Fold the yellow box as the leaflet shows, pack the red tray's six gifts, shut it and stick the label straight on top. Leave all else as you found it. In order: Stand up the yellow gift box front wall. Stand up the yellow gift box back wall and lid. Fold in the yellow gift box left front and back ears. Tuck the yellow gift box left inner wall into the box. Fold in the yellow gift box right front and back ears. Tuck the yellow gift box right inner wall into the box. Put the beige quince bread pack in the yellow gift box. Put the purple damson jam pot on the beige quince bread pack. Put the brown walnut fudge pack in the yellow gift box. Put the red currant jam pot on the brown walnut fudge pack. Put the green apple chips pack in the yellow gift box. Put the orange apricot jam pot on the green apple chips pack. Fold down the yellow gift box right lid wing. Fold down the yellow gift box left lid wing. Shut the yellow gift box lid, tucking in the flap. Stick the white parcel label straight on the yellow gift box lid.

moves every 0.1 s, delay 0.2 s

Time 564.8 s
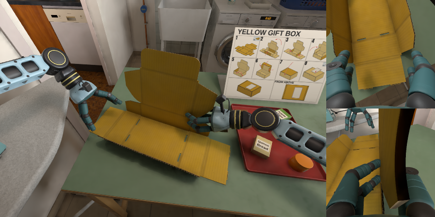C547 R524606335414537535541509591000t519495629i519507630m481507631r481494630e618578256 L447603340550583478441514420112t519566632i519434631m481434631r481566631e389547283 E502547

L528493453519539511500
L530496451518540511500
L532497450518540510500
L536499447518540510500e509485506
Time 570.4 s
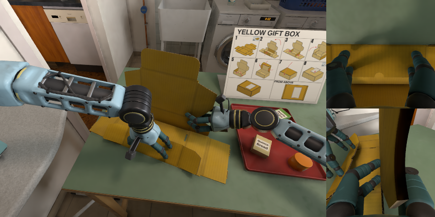C547 R524605336414537535541509591000t519495629i519507630m481507631r481495630e618579257 L488614315506599514408500538112t519566632i519434631m481433631r481567631e413538299 E502547

L498502501
L496497498
L494492494m500506502r500493503
L493487489498500501500e493491494
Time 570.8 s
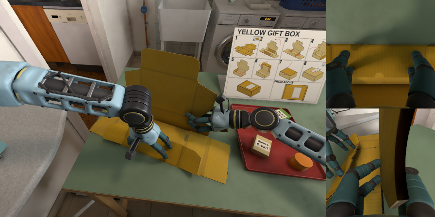C547 R524605336414537535541509591000t519495629i519507630m481507631r481495630e618579257 L488614315506599513408500538112t519566632i519434631m481433631r481567631e413538299 E502547

L492484484497500501500e492490493
L491484481496500501500r500497501e493491493
L491486478496500501500m500501500r500499500e492493493
L490489477496500502500e490493493
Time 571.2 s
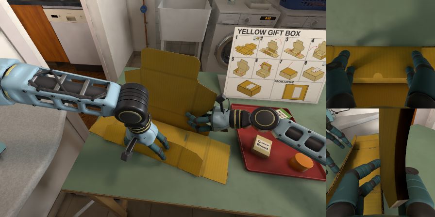C547 R524605336414537535541509591000t519495629i519507630m481507631r481494630e618578256 L486610312505599512408500538112t519566632i519434631m481437632r481562633e411535297 E502547

L490493476496500502500m500499499r500501499
L490496478m500497499r500503499
L486486486496497500500m500496499r500504499
R498507499 L481472498495492498500r500504499
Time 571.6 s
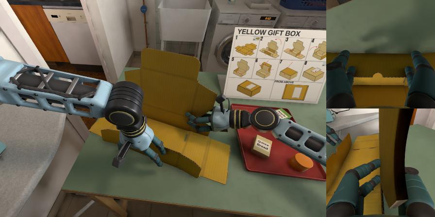C547 R524605336414537535541509591000t519495629i519507630m481507631r481494630e618578256 L483607305503600509408500538112t519566632i519434631m481438632r481561633e408533294 E502547

R498506499 L470469518492483495500
R498505499 L458477537489473492500
L451488549486466490500e461517471
L450495552483462489500e470517476
